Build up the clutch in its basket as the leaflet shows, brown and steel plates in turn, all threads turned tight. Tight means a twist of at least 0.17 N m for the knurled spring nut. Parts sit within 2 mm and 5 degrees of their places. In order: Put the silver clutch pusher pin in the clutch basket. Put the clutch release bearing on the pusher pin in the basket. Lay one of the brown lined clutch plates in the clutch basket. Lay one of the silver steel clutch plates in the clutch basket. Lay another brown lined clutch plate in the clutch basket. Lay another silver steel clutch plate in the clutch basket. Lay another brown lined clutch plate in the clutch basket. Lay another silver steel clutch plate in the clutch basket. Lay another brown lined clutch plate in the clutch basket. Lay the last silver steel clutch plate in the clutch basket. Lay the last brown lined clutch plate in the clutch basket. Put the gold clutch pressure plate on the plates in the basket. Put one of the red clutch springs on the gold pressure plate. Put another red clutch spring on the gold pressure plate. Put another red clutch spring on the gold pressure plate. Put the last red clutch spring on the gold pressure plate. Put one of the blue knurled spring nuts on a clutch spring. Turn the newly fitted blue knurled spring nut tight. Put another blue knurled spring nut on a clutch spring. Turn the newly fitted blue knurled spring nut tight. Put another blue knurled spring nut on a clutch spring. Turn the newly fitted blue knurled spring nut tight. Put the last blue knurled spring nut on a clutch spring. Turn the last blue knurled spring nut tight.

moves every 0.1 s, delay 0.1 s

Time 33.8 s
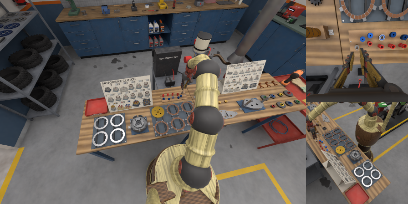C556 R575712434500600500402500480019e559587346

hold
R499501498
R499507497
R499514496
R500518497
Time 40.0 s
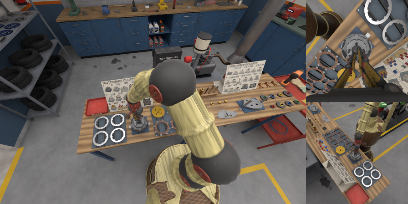C556 R469702344500600500414500551008e510549294

hold
hold
R502504500
R503510500
R503513500
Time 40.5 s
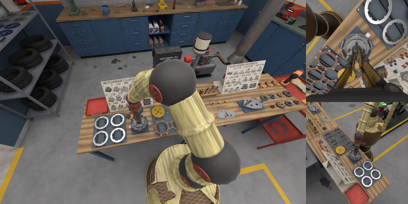C556 R469702344500600500414500551008e510550294

R502513501
R502510500
R502508499
R502506499
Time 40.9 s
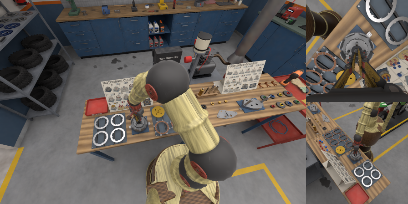C556 R470708345500600500414500551008e508553297

R501506499
hold
R501500498
hold
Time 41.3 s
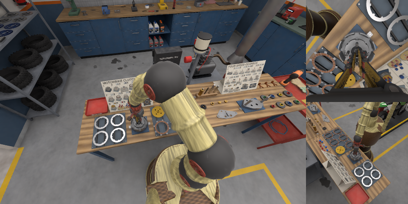C556 R470711345500600500414500551008e506554299

hold
R501498499499500500510
R501498499499500500507
hold
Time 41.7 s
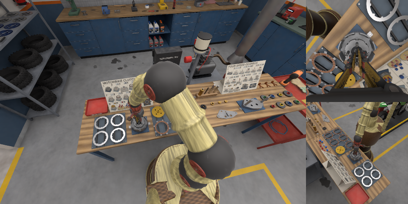C556 R470711345500600500414500551008e506554299

hold
hold
hold
hold
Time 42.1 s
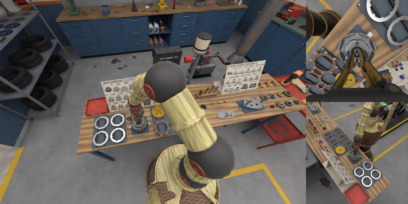C556 R470711345500600500414500551015e506554299

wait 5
R501498498
hold
hold
R502498499
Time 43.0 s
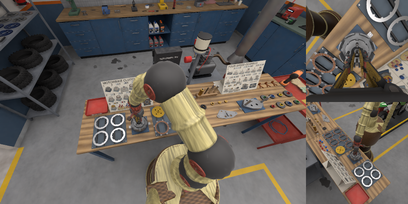C556 R470711344500600499414500551015e507554299

hold
R501496499500500500522
R501488499
R502477501
R509466506501497500500
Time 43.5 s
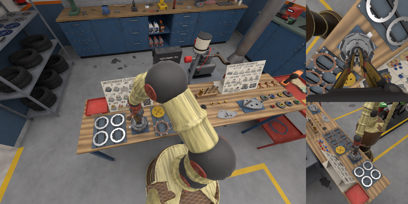C556 R470708344500600500414500551015e507553298

R518461514500492500500
R529472525500482500500
R539489534500472499500
R544501539500464499500
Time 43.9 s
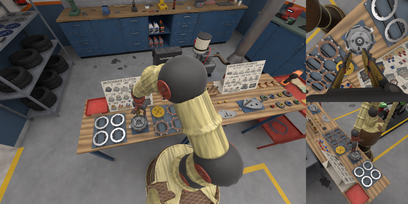C556 R478696352499600500406499535037e515547295

R544505540500460499500
R544507538501456499500
R544508537501454499500
R544509537501452499500
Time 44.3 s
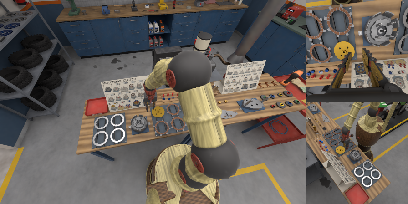C556 R495699368499600499403499478037e521550302

R544510538501450499500
R544510539501449499500
R544510539502448499500
R544510538502449499500
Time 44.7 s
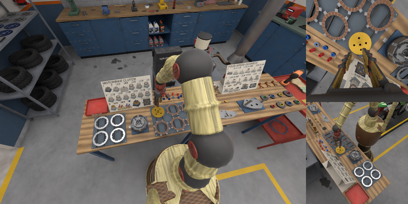C556 R512703384499600499440499420037e527555314

R544510538501449499500
R544510538501451499500
R544511538501453500500
R544511538501456500500
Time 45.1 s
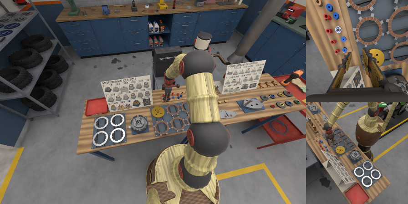C556 R530708399499600499507499400037e535562324

R543510537501459499500
R539510534502466499500
R532509528502473499500
R520512517501481499500
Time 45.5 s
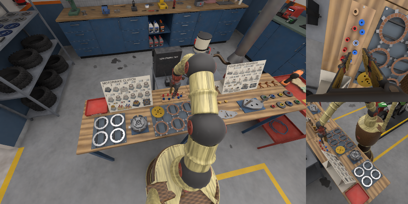C556 R546712414499600499557499418037e543572334

R509513507501488499500
R501509500
R499502499501498500500
hold
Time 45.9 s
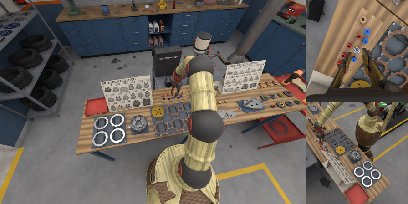C556 R550717417500600499569499428037e546577338

hold
hold
hold
R499499499
R498499499
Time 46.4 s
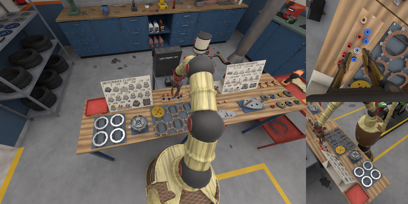C556 R550717417500600500570500428037e546577338

hold
hold
hold
R501506498
R501515498
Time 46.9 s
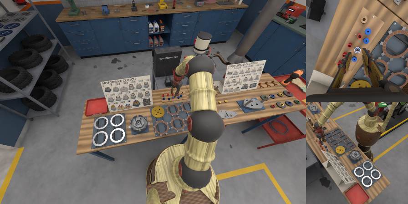C556 R549717417500600500570500428037e546577339

R501522498
R500521499
R500517498
R500511498
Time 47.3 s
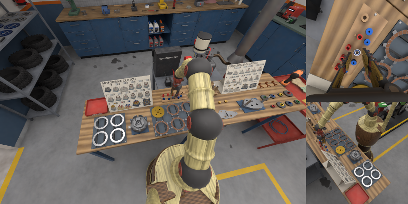C556 R550725417500600499570500428037e546582341

R500505498
hold
hold
hold
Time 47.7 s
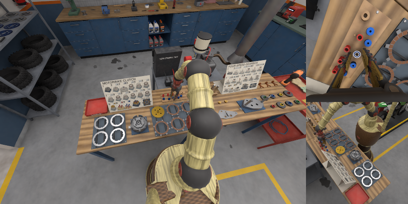C556 R550729417500600500570500428037e546584343

hold
R500498499500500500484
hold
hold
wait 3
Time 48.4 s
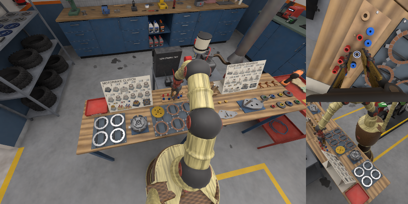C556 R550729417500600499570500428027e546584343

hold
hold
R499498499501500500492
hold
R500493499
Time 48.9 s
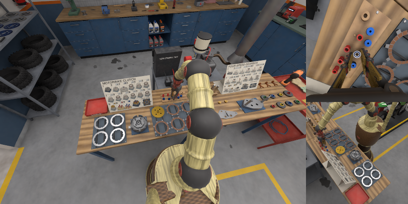C556 R550729417500600500569500428026e546584342

R500483499
R495471495
R486462485
R474463475499499500500
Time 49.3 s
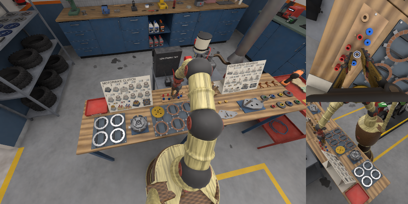C556 R549723416500600500569501428026e546580340

R464473466499498500500
R458483462499497500500
R457486461499497500500
R458486461499497500500
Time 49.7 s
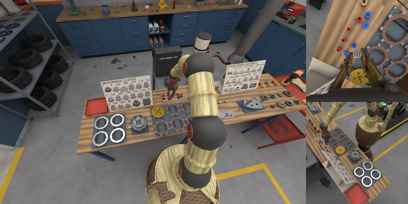C556 R536712405500600501571500430026e539567330

R458486460499496501500
R458486460499496501500
R458486460499496501500
R458485460499496501500
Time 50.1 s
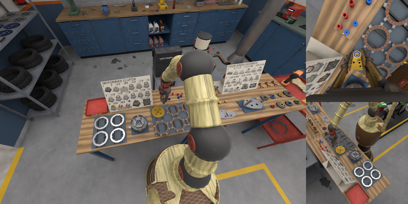C556 R519706389500600501575500433026e531559318

R458485460499496501500
R458486461499496501500
R458486461499496501500
R458487461499496501500
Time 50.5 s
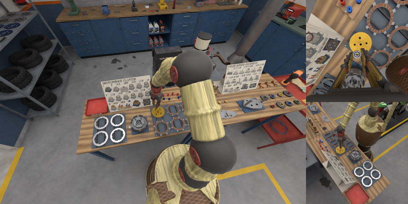C556 R501701373500600501578500438026e524552307

R458487460499496501500
R458489460499496501500
R458492460499497501500
R460497462499497501500
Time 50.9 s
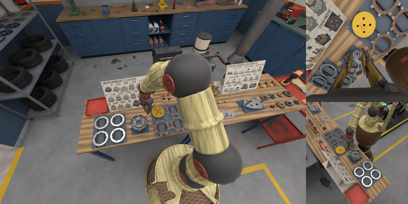C556 R484696357500600501582500442026e518547296

R464503467
R475508476499499501500
R488513487
R497512496
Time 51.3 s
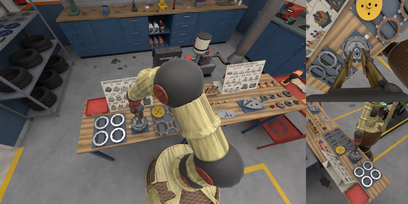C556 R470697344501600500583500444026e512547292

R500506499
hold
hold
hold
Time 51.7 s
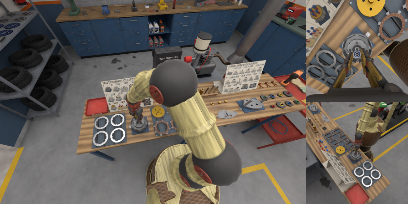C556 R469701343500600500583500444026e510549292

hold
hold
R503499500
hold
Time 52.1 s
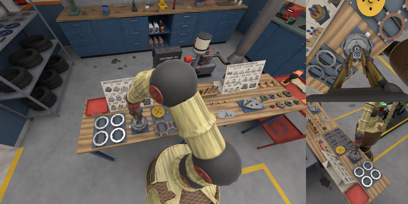C556 R469701343500600500583500444026e510549293

hold
hold
R501501500
R501504500
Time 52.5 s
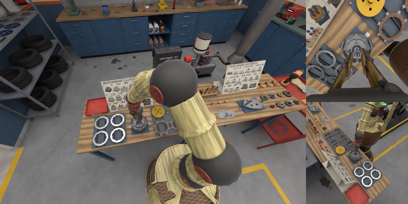C556 R469701343500600500583500444026e510549293

R501505500
R501505500
R501505500
R501505499
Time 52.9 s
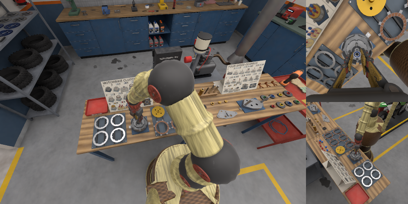C556 R469704343500600500583500444026e509550294

R501505499
R501505499
hold
hold
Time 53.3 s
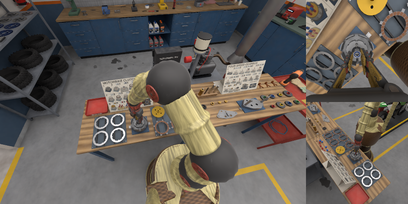C556 R469707343500600500583500444026e508552296

hold
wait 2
R501499499500500500510
R501499499500500500504
hold
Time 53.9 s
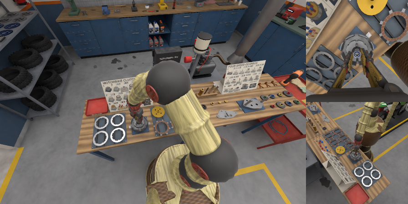C556 R469707343500600500583500444026e508552296

hold
hold
hold
hold
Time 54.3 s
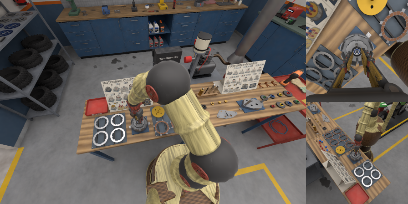C556 R469707343500600500583500444029e508552296

hold
hold
hold
R502488499500500500506
R505478498
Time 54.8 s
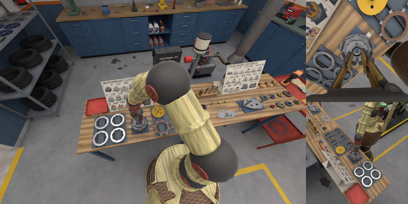C556 R469707343500600500583500444030e508552296

R518472494500501500500
R534475488500503500500
R547487485500505500500
R553500483500507500500
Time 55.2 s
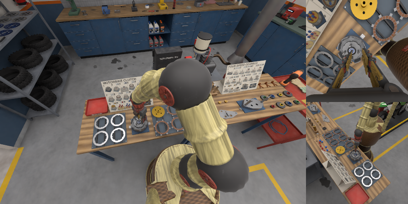C556 R478697341500600500582500442036e516546289

R554512483500509499500
R552517483500509499500
R551522483499510499500
R551524484500510499500
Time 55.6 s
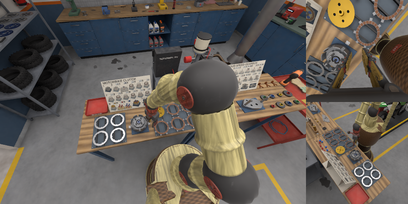C556 R498702334499600500574501433036e524544285

R551525483500509499500
R549525483500509499500
R544523485500508499500
R538521488500506499500
